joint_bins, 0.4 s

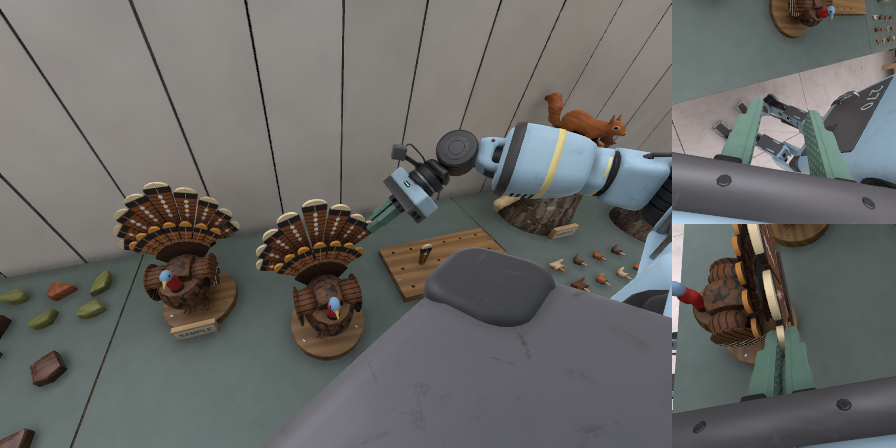R joints 110 95 -96 115 129 -54 -61, 408 -371 222, 31 68 -67, 91 -42 0, 5. L joints 80 73 -21 123 -47 90 13, 329 257 410, 0 -70 -71, -72 -49 48, 37. Torso joints 457. Base. Head -40 42. Camera 147 -54 581, 57 -48 -66, -64 -77 0

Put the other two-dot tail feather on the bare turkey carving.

124 123 125 129 125 137 129 39 128 128 128 128 128 128 128 87 128 128 128 128 128 128
